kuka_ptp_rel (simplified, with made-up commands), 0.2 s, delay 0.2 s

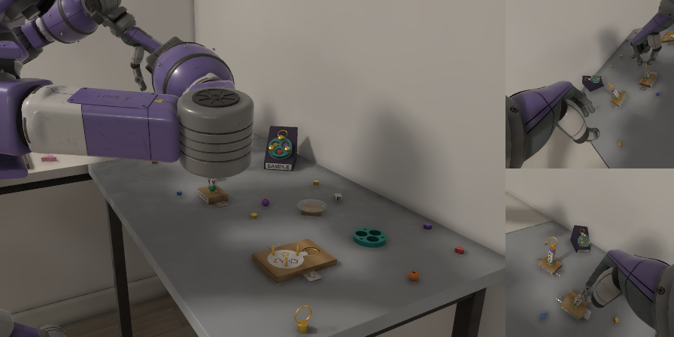R joints 119 41 -78 128 57 -83 82, 485 -33 909, -2 17 -99, 99 13 0, 2, tips 15 34 124, 16 57 125, 6 44 63, -10 42 56. L joints 128 77 -66 128 90 -79 30, 450 235 1002, 0 0 -100, -92 39 0, 31, tips 15 -24 124, 24 -70 125, 7 -70 126, -10 -40 66. Torso joints 302. Base. Camera 98 -922 1214, 45 83 -34, 88 -47 0

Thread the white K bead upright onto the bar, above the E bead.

R: PTP_REL {A1 -1.65, A2 0.15, A3 -0.94, A4 0.09, A5 -2.21, A6 0.88, A7 0.25}
R: GRIP(0.0)
